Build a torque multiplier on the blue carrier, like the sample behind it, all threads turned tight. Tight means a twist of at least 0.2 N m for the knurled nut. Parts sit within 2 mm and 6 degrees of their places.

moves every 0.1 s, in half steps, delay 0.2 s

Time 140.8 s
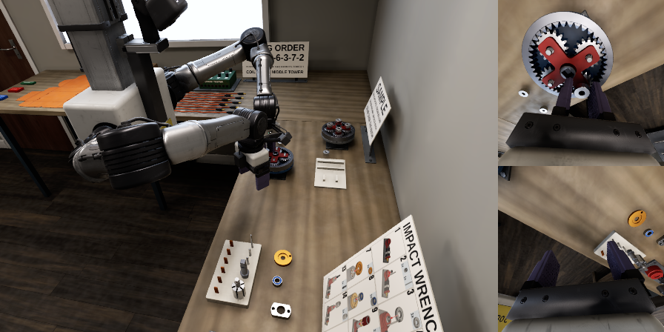C538 R494640416500600501555501417079e449570352 L503662482499600499416499445027e498585558

L512500462
L527500451
L527500460
L521500480
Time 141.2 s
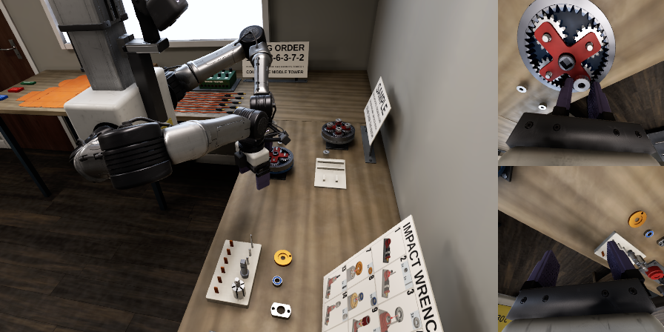C538 R494640416500600501555501417079e449570352 L502662482500600500417500445028e498584557

L504500511
L488500538
L475500548
L473500544
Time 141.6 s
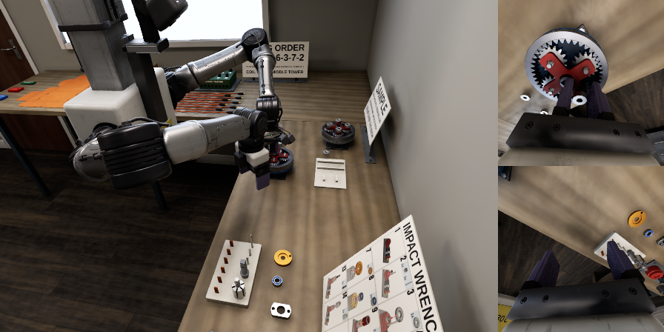C538 R494640416500600500555501417079e449570352 L506662477499600500416499445027e499585553

L481500519
L494500490
L513500464e513492460
L527500451
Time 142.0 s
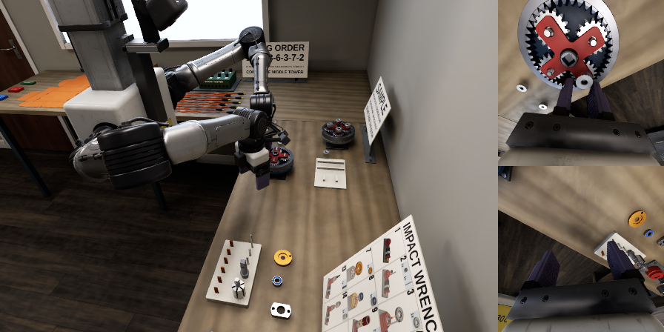C538 R494640416500600501555501417079e449570352 L501662484500600499416499445027e497585560

L527500460
L521500480
L504500511
L488500538
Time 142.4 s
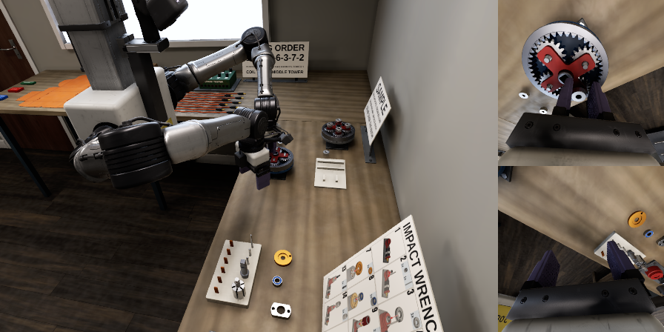C538 R494640416500600501555501417079e449570352 L506662477500600500416500445027e499585552

L473500549
L471500545
L480500521
L491500493
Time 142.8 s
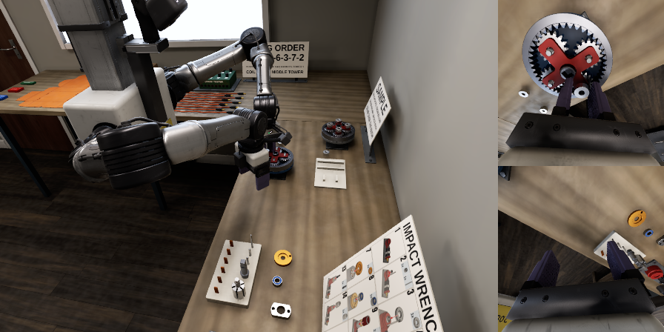C538 R494640415500600500555501417079e449570352 L504662481500600499416499445027e498585558

L510500478
L519500477500502500486
L514500485500504500500
L506500494500506500500
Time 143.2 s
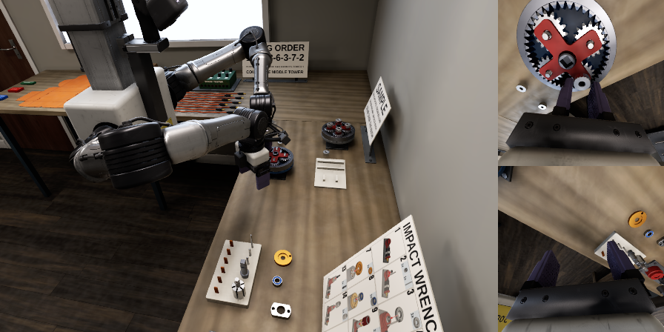C538 R494640416500600501555501417079e449570352 L501662483500600500417500445027e497585558

L500500500500506500500
L500500500
hold
hold
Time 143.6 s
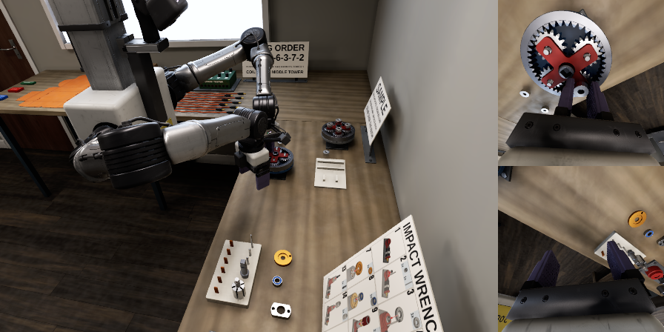C538 R494640416500600501555501417079e449570352 L504662480500600500415500448024e498586556

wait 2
L500500500500550500500e500498500
L500500500500598500500
L500500500500620500500e501506502
L500500500500624500500
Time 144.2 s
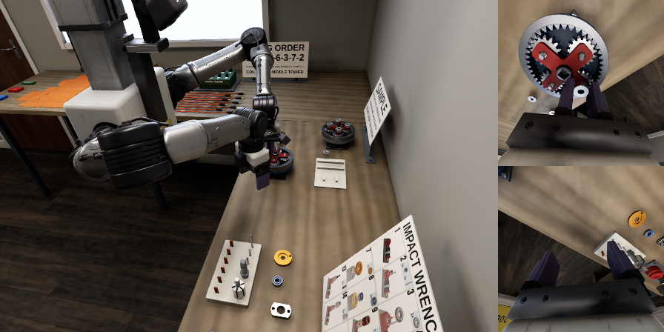C538 R494640416500600501555501417079e449570352 L504662480500600500405500470024e498585556

L500500500500624500500
L500500500500622500500e501510506
L501500502500622500500
L500500500500614500500
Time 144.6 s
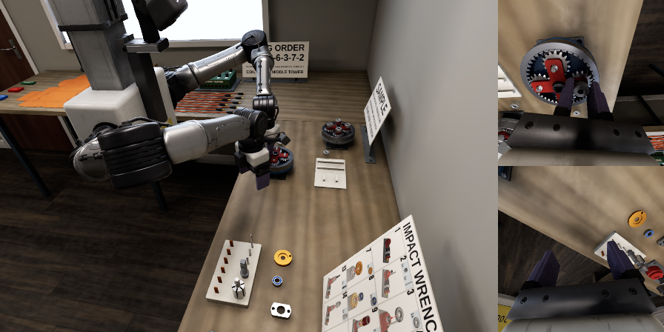C538 R494640416500600501555501417079e449570352 L504662480500600500416500554025e499588557

L500500500500574500500e501504502
hold
L500500500500506500500
hold
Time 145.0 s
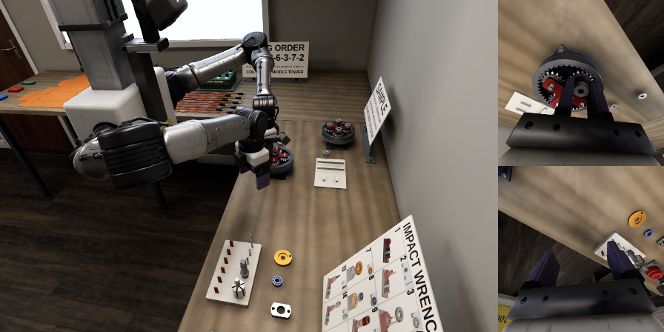C538 R494640416500600501555501417079e449570352 L504662480500600500466500594023e499590558

hold
L500500500500500500510
L500500500500500500506
hold
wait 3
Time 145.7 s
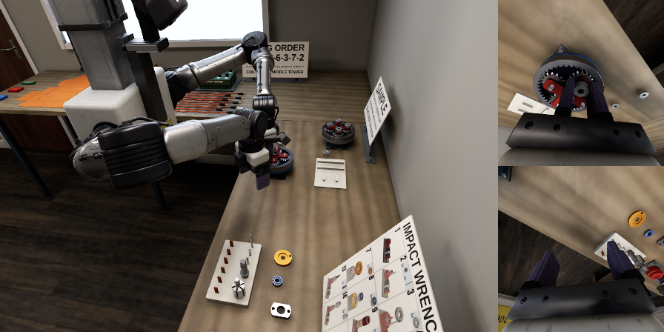C538 R494640416500600501555501417079e449570352 L504662480500600500467500594023e499589557

L501498502
L501488506500494500500
L505478516500484500500
L516468542500460500500
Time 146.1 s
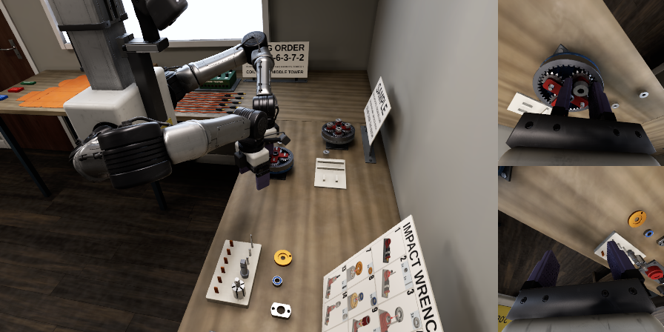C538 R494640416500600501555501417079e449570352 L504662481500600500467500594029e499589558

L528466570500434500504e465484566
L535474589500416500500e456488578
L536488595501408502500e454500579
L536506595501406502500e457512572
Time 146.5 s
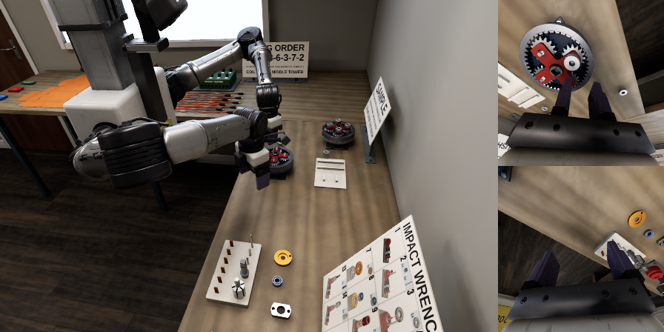C538 R494640416500600501555501417079e449570352 L508655491500600500435500576029e494587566

L536526591500410500500e461522563
L533556585500418500500e470532551
L528576574500428500500
L519570551502450499500
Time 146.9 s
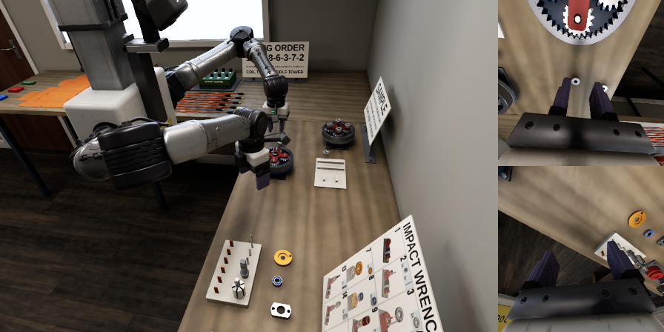C538 R494640416500600501555501417079e449570352 L515657509499600500404499527033e485589582

L510550529502472499500
L504526511500488500500e499520505
L502508503500496500500e499512503
hold
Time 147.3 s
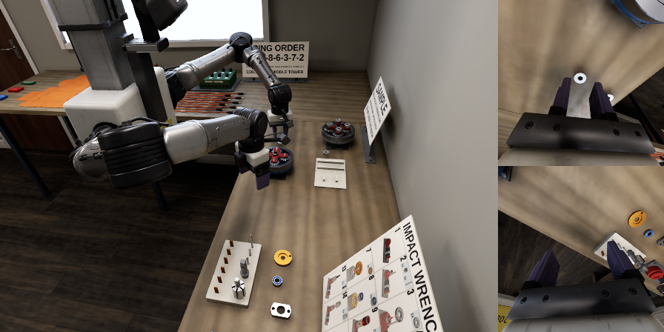C538 R494640416500600501555501417079e449570352 L519671521499600500401499487033e482596588

hold
hold
hold
L500512500
L500524500
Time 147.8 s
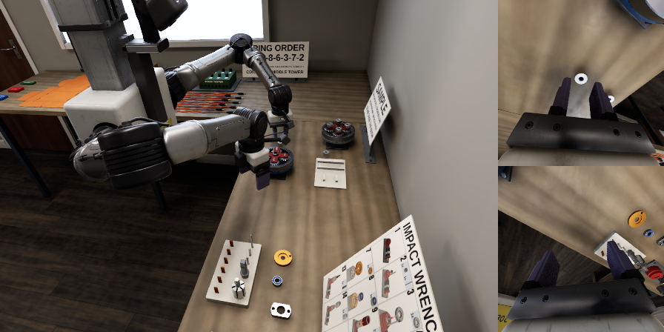C538 R494640416500600501555501417079e449570352 L520671521499600500401499486033e482597588

L498534501
L500536500501500497500
L500530500
L500518500
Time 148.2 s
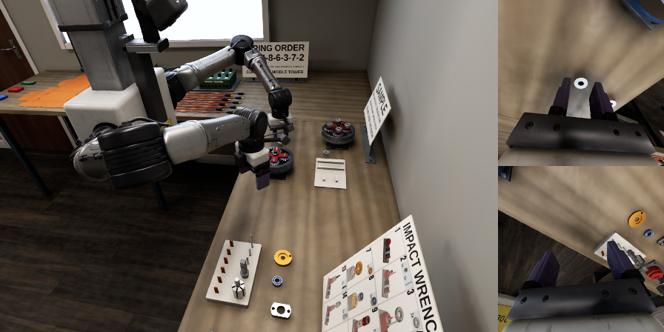C538 R494640416500600501555501417079e449570352 L520676521499600500401499486033e483599588

hold
hold
L500500500498500501480
hold
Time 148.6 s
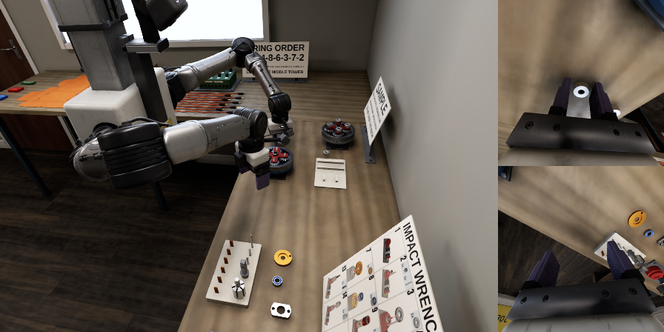C538 R494640416500600501555501417079e449570352 L520680521501600500401501486033e484601587

L500500500500500500500
hold
hold
hold
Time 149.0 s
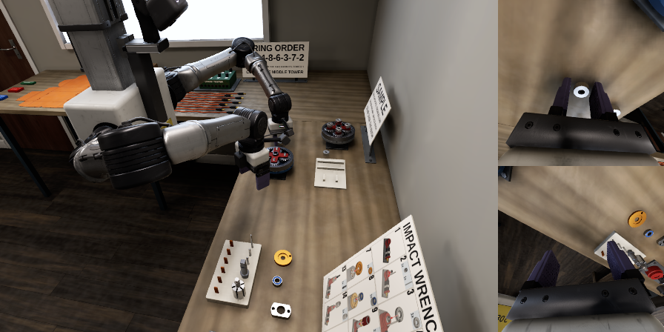C538 R494640416500600501555501417079e449570352 L520680521500600499401500486033e484601587

hold
hold
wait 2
L499488498
L498472497500496500500
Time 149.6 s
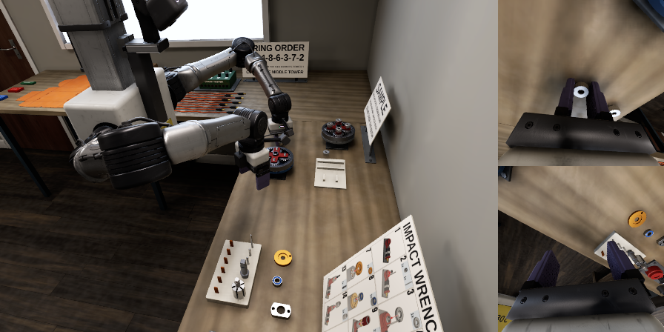C538 R494640416500600501555501417079e449570352 L520680521500600500401500486023e484601587

L498446480500478500500
L495426461500456500500e509462480
L492414440500434500500e517450466
L487414428500420500500e523448456
